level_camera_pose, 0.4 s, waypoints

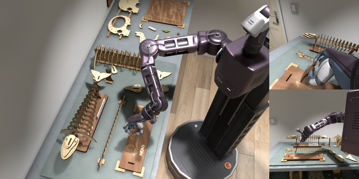R -7 1130 550, -13 86 -50, -97 1 26, 15, tips 14 19 91, 16 57 92, 5 38 53, -8 34 48, -18 34 44. Base. Camera 1289, 0 81 58, 100 0 0
R498782387487586450403501526015t500500500i500500500m500500500r500500500l500500500 B500500500

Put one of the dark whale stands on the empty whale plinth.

R499787371486583446403500526000t502513495i501485492m500500501r500501499l500501499
